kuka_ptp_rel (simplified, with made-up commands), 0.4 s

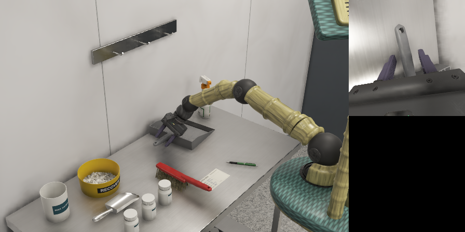R joints 14 76 18 52 22 35 52, 799 11 45, 40 41 -82, 89 6 46, 52. Torso joints 811. Camera -372 1250 1181, 57 -64 -51, -75 -66 -1

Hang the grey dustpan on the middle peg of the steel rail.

PTP_REL {A1 -0.11, A2 0.18, A3 -0.07, A4 -0.33, A5 -0.02, A6 0.16, A7 0.09}
GRIP(15.5)
